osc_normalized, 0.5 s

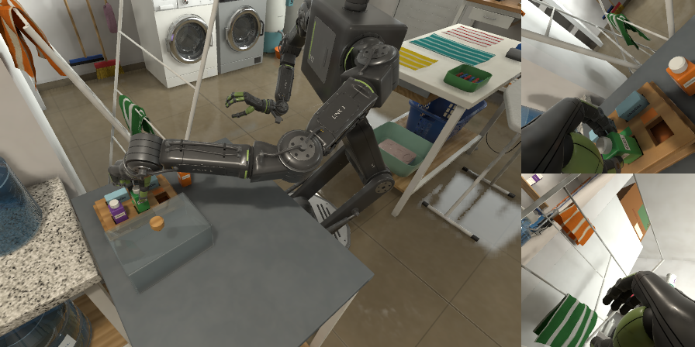R 336 -259 819, 91 -1 -42, 42 -1 91, 45, tips 15 17 125, 21 77 125, 4 77 125, -12 77 122, -28 79 110. L 645 283 933, 16 8 -98, -47 88 0, 24, tips 16 -26 124, 24 -66 125, 7 -66 125, -10 -43 56, -22 -42 51. Base. Camera 471 817 1495, -19 -69 -70, -98 20 6

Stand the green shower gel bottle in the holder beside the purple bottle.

[0.000, 0.000, 0.000, 0.000, 0.000, 0.000, 0.07, 0.000, 0.000, 0.000, 0.000, 0.000, 0.000, 0.000, 0.000, 0.000, 0.000, 0.000, 0.000, 0.000, 0.000, 0.000, -0.002, -0.004, -0.054, 0.000, 0.000, 0.000, 0.79, 0.000, 0.000, 0.000, 0.000, 0.000, 0.000, 0.000, 0.000, 0.000, 0.000, 0.000, 0.000, 0.000, 0.000, 0.000, 0.000, 0.000, 0.000]
